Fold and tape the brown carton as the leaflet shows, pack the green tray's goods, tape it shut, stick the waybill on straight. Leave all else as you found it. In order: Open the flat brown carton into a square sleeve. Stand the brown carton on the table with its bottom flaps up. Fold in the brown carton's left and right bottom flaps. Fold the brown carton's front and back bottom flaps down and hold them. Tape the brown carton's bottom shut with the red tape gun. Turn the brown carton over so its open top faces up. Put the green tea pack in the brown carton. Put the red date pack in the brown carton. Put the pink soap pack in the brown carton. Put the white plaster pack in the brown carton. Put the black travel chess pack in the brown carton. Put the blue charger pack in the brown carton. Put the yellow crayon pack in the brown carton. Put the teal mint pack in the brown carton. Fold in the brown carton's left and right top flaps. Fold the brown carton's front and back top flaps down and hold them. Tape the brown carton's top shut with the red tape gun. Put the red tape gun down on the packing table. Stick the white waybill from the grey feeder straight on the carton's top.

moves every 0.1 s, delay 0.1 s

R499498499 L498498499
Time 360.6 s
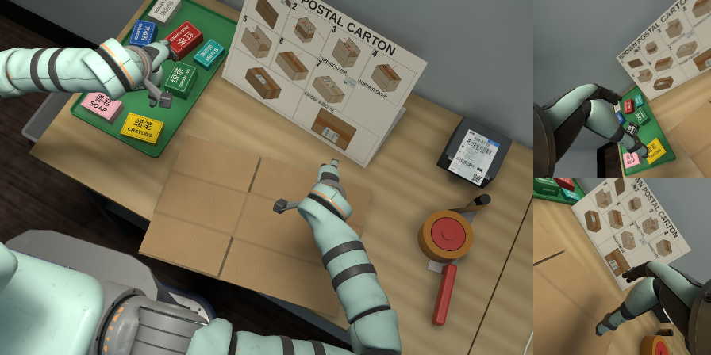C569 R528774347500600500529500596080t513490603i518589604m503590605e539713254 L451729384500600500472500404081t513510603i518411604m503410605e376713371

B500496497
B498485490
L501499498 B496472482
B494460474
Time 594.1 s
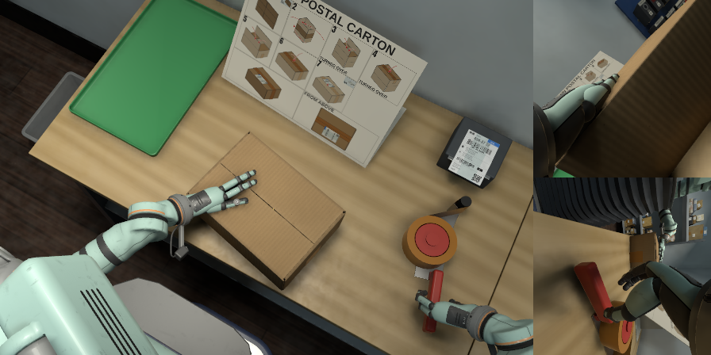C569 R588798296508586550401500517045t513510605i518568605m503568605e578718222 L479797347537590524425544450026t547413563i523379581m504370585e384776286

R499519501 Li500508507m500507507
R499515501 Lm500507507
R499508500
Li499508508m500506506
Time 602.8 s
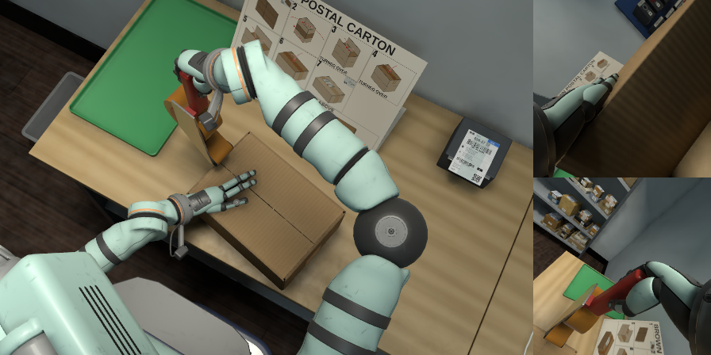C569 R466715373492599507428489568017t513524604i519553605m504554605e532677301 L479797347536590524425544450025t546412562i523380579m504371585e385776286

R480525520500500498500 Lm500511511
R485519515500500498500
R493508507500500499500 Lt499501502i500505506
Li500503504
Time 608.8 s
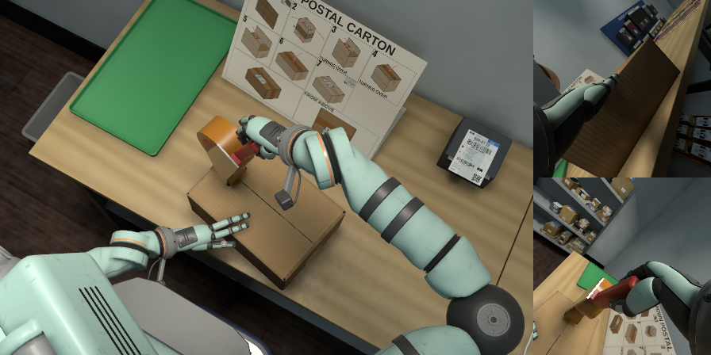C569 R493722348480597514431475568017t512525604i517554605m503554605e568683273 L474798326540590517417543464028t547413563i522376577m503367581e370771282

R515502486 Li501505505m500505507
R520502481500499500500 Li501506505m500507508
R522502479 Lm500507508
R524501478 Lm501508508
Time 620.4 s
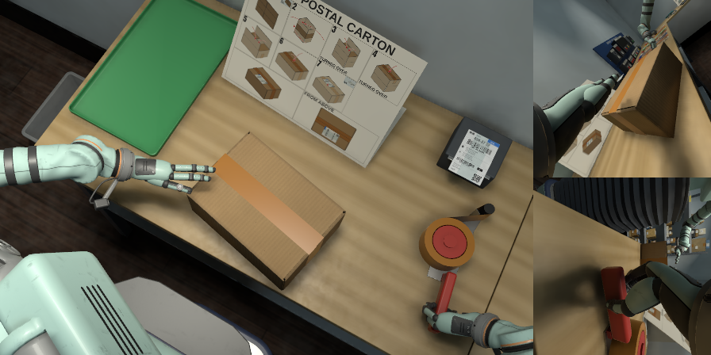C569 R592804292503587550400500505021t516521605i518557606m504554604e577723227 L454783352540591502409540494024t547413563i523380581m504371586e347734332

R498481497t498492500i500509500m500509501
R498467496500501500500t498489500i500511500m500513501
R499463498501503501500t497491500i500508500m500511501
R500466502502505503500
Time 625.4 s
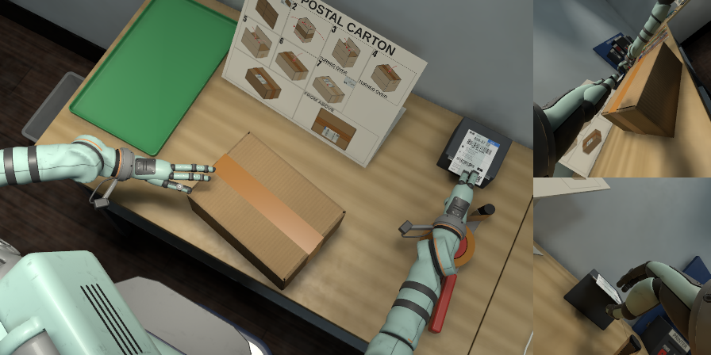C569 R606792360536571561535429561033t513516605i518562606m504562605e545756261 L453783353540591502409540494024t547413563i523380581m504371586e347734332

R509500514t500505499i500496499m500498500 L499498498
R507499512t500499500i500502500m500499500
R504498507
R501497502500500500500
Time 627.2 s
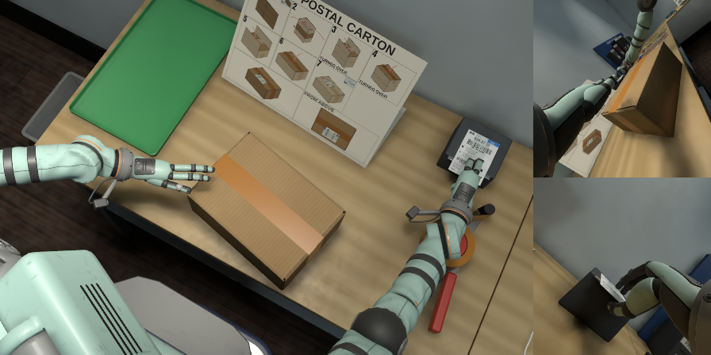C569 R610793366536571561535429561022t513521604i518557605m504556605e547747273 L453783352540591502409540494024t547413563i523380581m504371586e347734332

Rt500503500i500496500m500495500
Ri500496500
Rt500503500i500495500m500495500
Rt500503500i500495500m500495500
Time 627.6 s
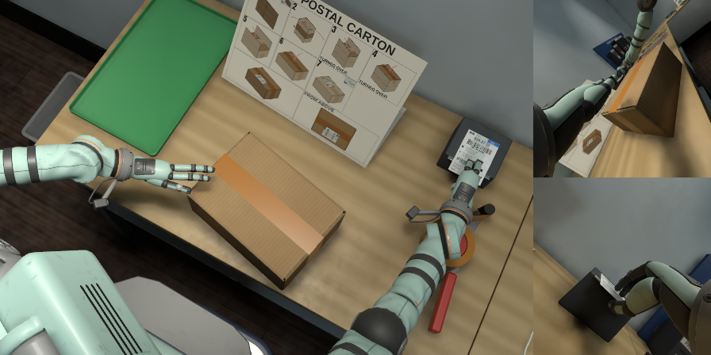C569 R610793366536571561535429561015t513524604i518552605m504551605e547747273 L453783352540591502409540494024t547413563i523380581m504371586e347734332

Rt500503500i500495500m500495500
Rt500504500i500495500m500495500
Rt500499500i500495500m499500500
Ri500495500
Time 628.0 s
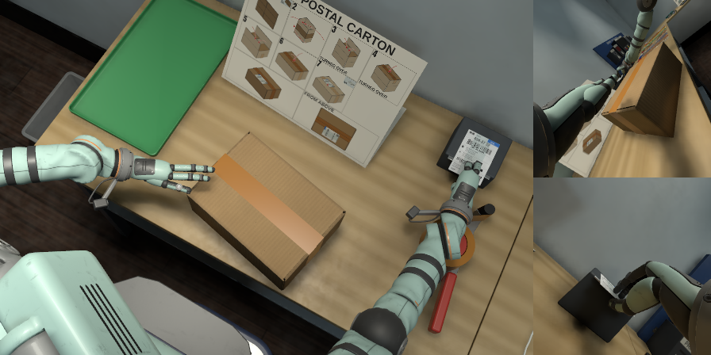C569 R610793366536570561535429561008t513526604i518547606m504547606e547747273 L453783352540591502409541494024t547413563i523380581m504371586e347734332

Rt500501500i500497500m500498499
Rt500509498i499496498m500496498
hold
Rm500496499
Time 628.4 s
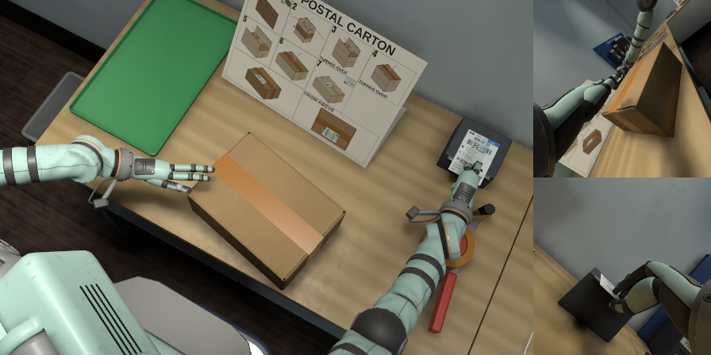C569 R610793366536570561535429561006t513527604i517545605m503547605e547747273 L453783352540591502409541494024t547413563i523380581m504371586e347734332

hold
Rt501504499m501495498
Rt501504499i500496498
R500494498t501505499i500495498
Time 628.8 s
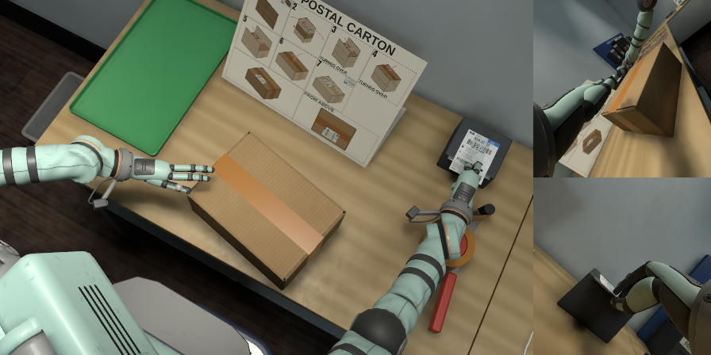C569 R610793366536570561535429561004t513529604i517545605m504547605e547747273 L453783352540591502409541494024t547413563i523380581m504371586e347734332

R499483496t500507498m500495498
R497472492t500506498i500495498
R493463488t500506498i500495498m500497499
R489457486t500506498i500495498
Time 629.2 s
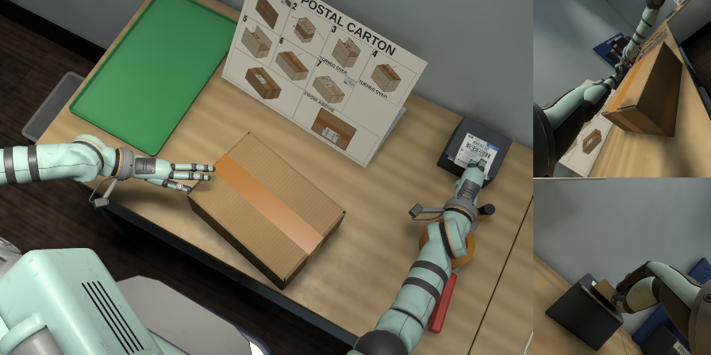C569 R609782363536571561535429561000t513533603i518542604m504543604e550753260 L453783353540591502409540494024t547413563i523380581m504371586e347734332

R487455486501498500500t500507498i499494498m500497499
R480462487502494500500t501509497
R470475489503488500500t501510496i499493497m500496498
R463483489504484501500t501511496i500492497m500495498
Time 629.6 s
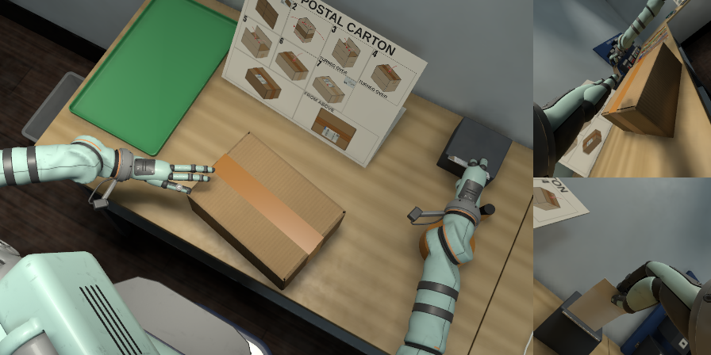C569 R600767358530570565530428563000t513533603i517542604m503542604e558752245 L453783352540591502409540494024t547413563i523380581m504371586e347734332

R459486489504482501500t501512495i500491496
R459487489505481500500t501513495i499490496m501495498
R459488489505481500500t501515494m501494497
R459488490505482501500i499490495
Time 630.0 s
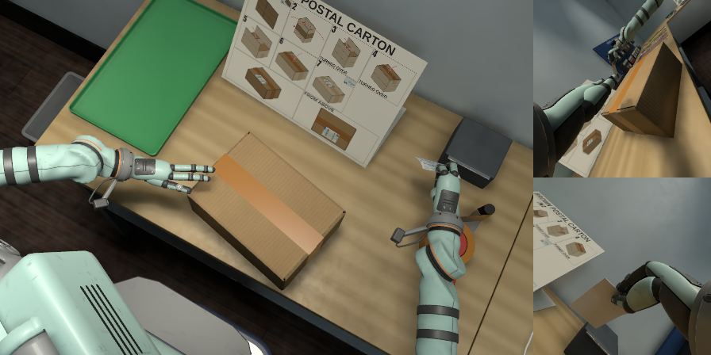C569 R581762353511566575514425564000t513533603i516541604m504541604e563747233 L453783352540591502409540494024t547413563i523380581m504371586e347734332

R459487490505482501500i500489495
R459487490505481501500
R459487490504481501500t500516494i496491496
R460487491504482500500
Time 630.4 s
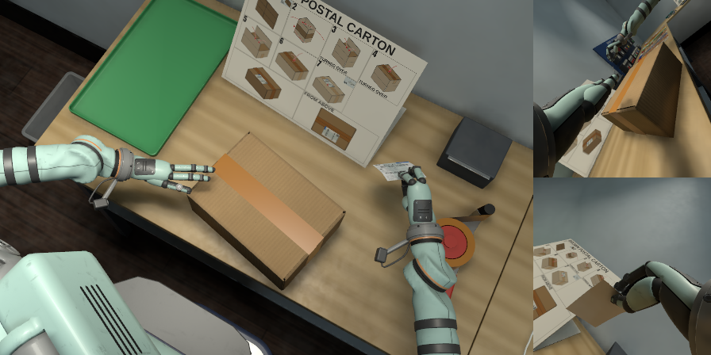C569 R562757348489561578498421561000t513533603i520540604m504541604e568741228 L453783352540591502409540494024t547413563i523380581m504371586e347734332

R460488491505482500500
R459490491505482501500t502515494i500489495m500493496
R459493491504484501500
R459496491504485500500
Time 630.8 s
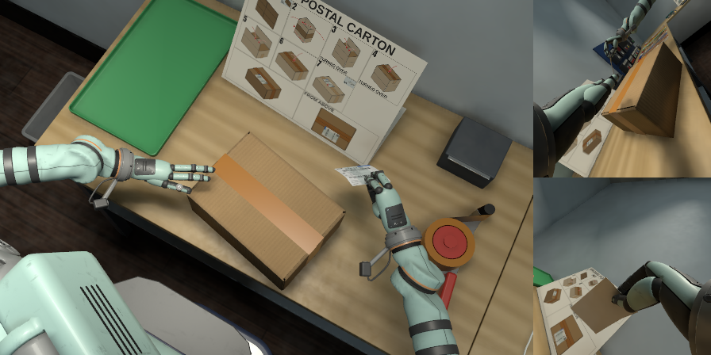C569 R544754344469557577485418555000t512533603i514541605m502540604e570738227 L453783352540591502409540494024t547413563i523380581m504371586e347734332

R459498491504486500500
R459501491504487501500
R459503491503487501500
R459504491503488500500
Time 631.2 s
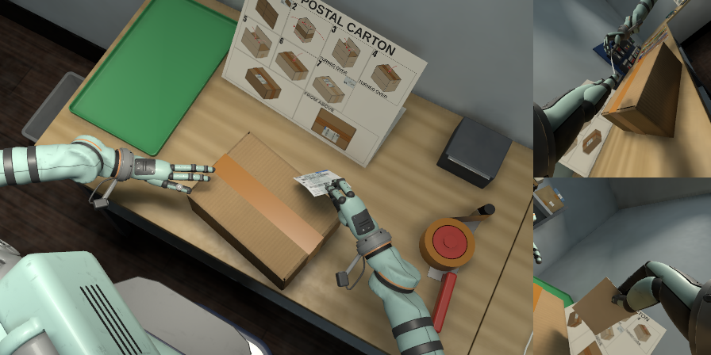C569 R525755340454552572475415547000t512533603i514542605m502540604e569740229 L453783352540591502409540494024t547413563i523380581m504371586e347734332

R460505491503488500500
R460505491503488500500t501515494i502488494m502495497
R459505491503488500500
R459505491503488501500
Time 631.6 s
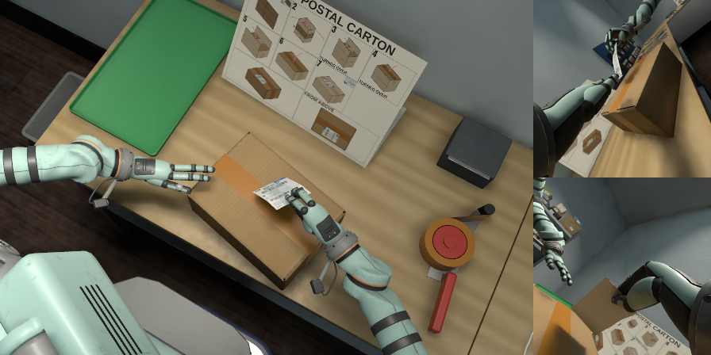C569 R506758335442549565468413537000t513533603i517541605m503540604e567743234 L453783352540591502409540494024t547413563i523380581m504371586e347734332

R460505491502489501500
R469503492502491500500i499490495m501494496
R486500496
R497499498
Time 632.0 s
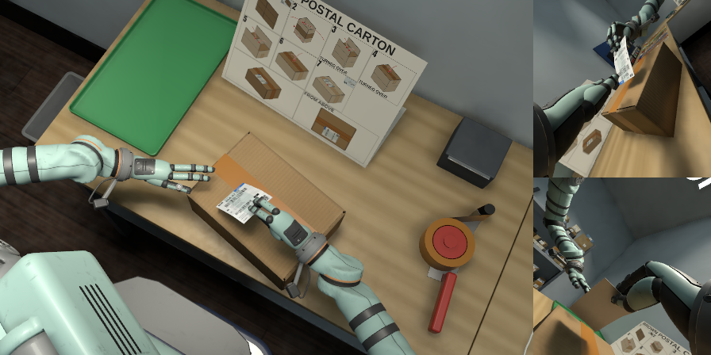C569 R493760332434547559465412531000t513533604i518541604m504541604e564746238 L453783352540591502409540494024t547413563i523380581m504371586e347734332

hold
hold
hold
hold
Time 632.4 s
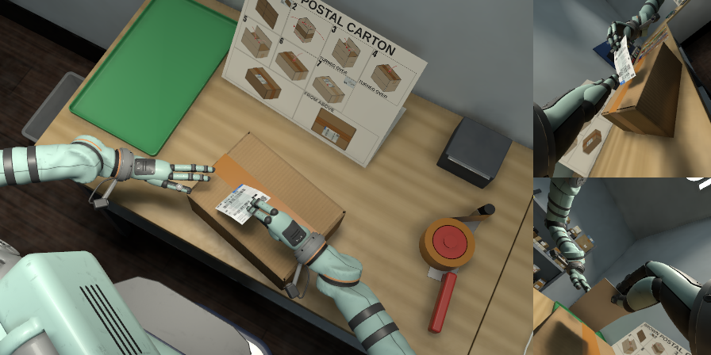C569 R494760332434547559465412531000t513533604i518541604m505541604e564746238 L453783352540591502409540494024t547413563i523380581m504371586e347734332

R500499500
hold
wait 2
R502505498500494504500 L511502488
R504510497499489507500 L521506477
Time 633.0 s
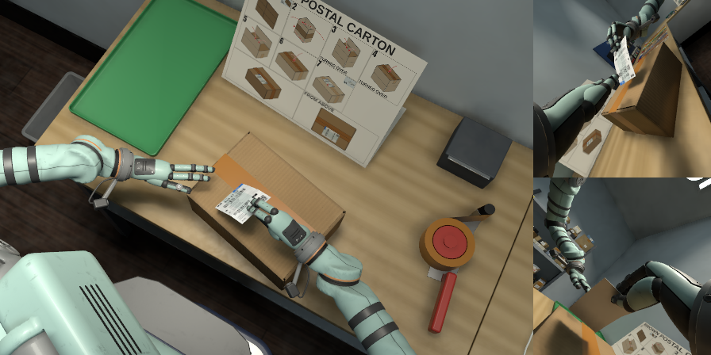C569 R494760332433546558465411530000t513533604i518541604m505541604e564746239 L454783352540591502409540494024t547413563i523380581m504371586e348736331

R505512497499491506500 L521507479
R504513497500494503500 L516507484
R503513496500497500500i499491496m499493496 L511506488
R504513495500499498500 L507506491
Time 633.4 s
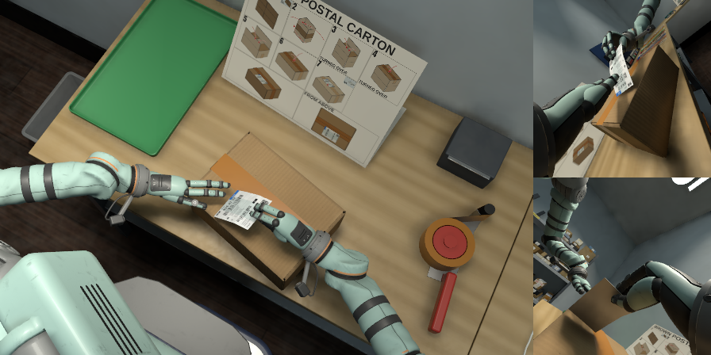C569 R495766331423542549468409527000t513533604i518541604m505541604e563746242 L462787344540592502409540494024t547413563i523380581m504371586e354747327

R505513494501500496500 L505507493
R505513493501500496500 L504507494
R505512494501499497500 L504507495
R504510495501499497500 L504508496
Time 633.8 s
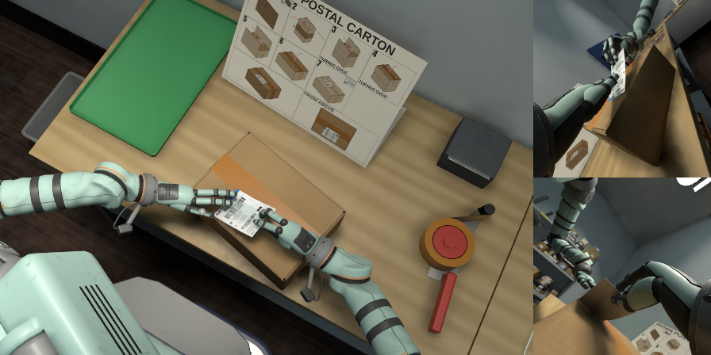C569 R498773329425545549464411526000t513533604i519541605m502540604e563747241 L465790341540591502409541494024t547413563i523380581m504371586e356751325

R502505497 L503510496
L502511496
L502511497
L502511497
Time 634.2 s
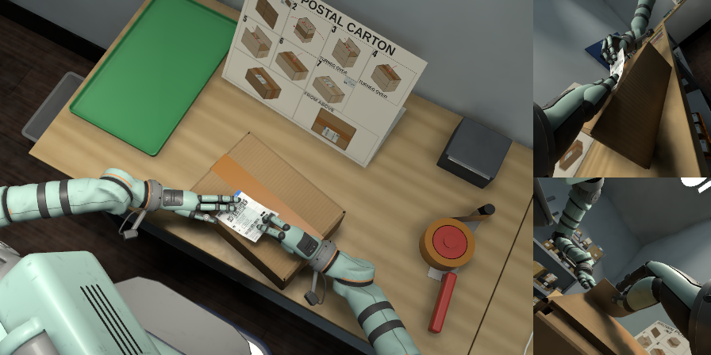C569 R499775328426546548462411525000t513533604i519541605m502540604e563747241 L466795340540591502409541494025t547413563i523380581m504371586e358753323

L501507498i500501501
L500504499i500501502
Li501501502
Li501502503
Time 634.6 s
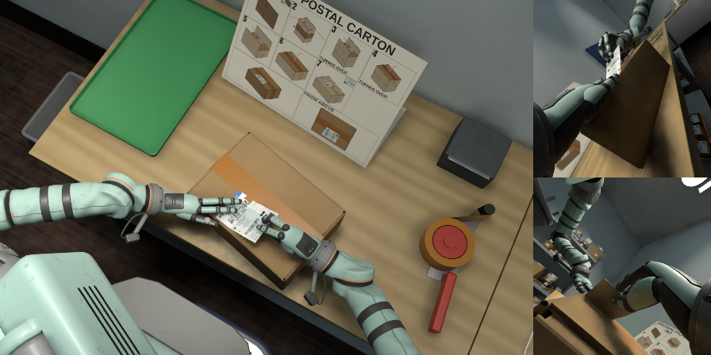C569 R498775328426546548461411525000t513533604i519541605m502540604e563747241 L467797340542591502410542494028t547413562i522376577m503368581e358754323

Rt500512495i498493497 Li501503504m501504505
Rt500504499i499498499m501498499 Li501504505
Rt500499500i500501500m500501500 Li501504506m502505506
Rt500499500 Li501505506
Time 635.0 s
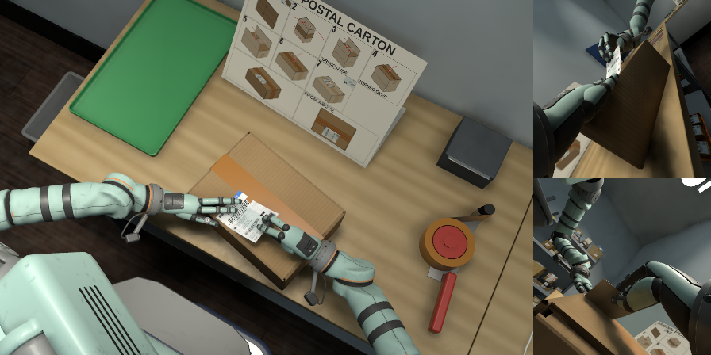C569 R499775328426546548461411525000t513532604i518541605m502541604e563747241 L467797340542591502410542494028t547413562i522377577m503368581e358754323

Rt500498500i501502500m499502500 Li501505507m502506507
Rt500497500i501503500m499503500 Li501507508m502506507
Rt500494500i501508500m499508500 L500502499m502506507
Rt500487500i500513500m499513500 Lm502506508
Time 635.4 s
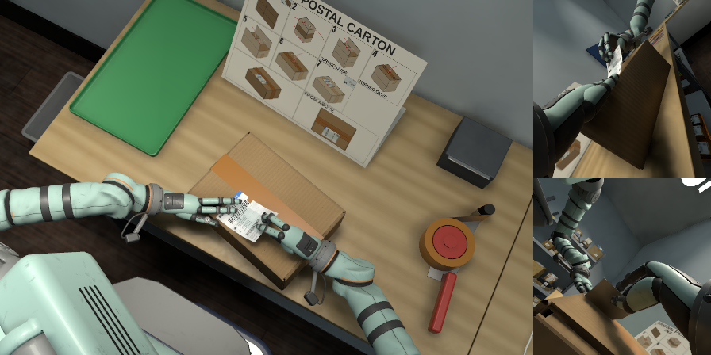C569 R498775328426546548461411525001t513530604i519544605m501543604e563747241 L467797340543590502410543494027t547413562i523377579m503369582e358754323

Rt500486500i499512501m501513501 Li500507507m502507508
Rt499487500 Li500507508m502508509
Rt499491500m502504501 Lm502506507
Rm502501501 Li500507508m502507508
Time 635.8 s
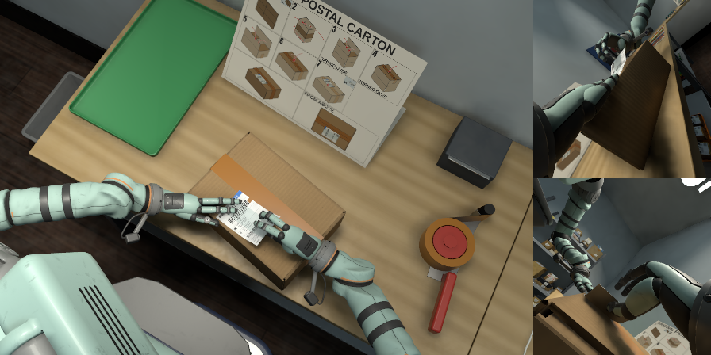C569 R498775328426546548462411525028t513516604i518556605m502557605e563747241 L467797340543590503410543494026t547413563i523378580m504369584e358754323

Li501506507
Rt499500500m501500500 Lm502507507
Rt499502501 Lm502507507
Rt499503501
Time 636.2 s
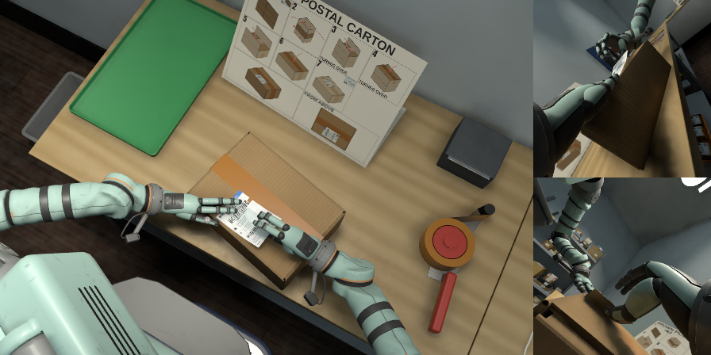C569 R498775328426546548462411525032t513512604i518557606m503557605e563747241 L467797340543590503410543494026t547413563i523378580m504370584e358754323

Rt499504501 Li500507507m502509509
Rt499504500
Rt499504500 Lm502510510
R501498498t499504499 Li500508508
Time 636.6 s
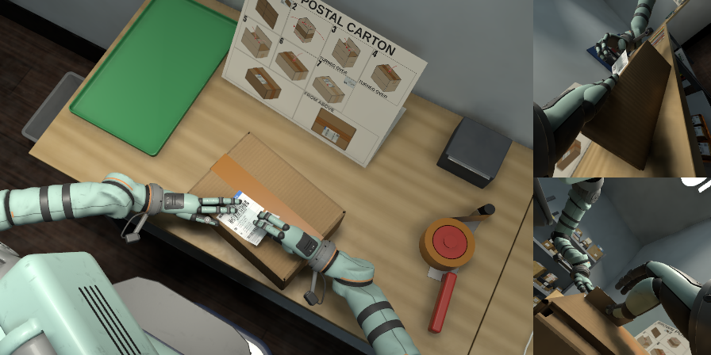C569 R498775328425546548462411525029t513515605i518557606m504557605e563747241 L467797340543590502410543494026t547413563i523379580m504370584e358754323

R505498495t499504499
R510498491 Li500508508
R514496487t500505499 Li500509508m501510510
R517492484t500506499 L499502499i498509508
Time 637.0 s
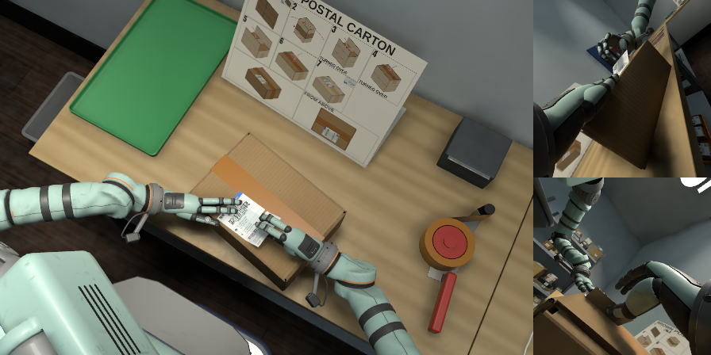C569 R500775326425546548462411525029t512515605i518557606m504557605e564746239 L467797340543590502410543494025t547413563i525379580m507370584e358754323

R524482478t500507498 L499496499m498510511
R530474472t501504499 L500490499i496509508
R529471471 L505494494i497508507m497508508
R529470472t500500501 L510501490m497505505
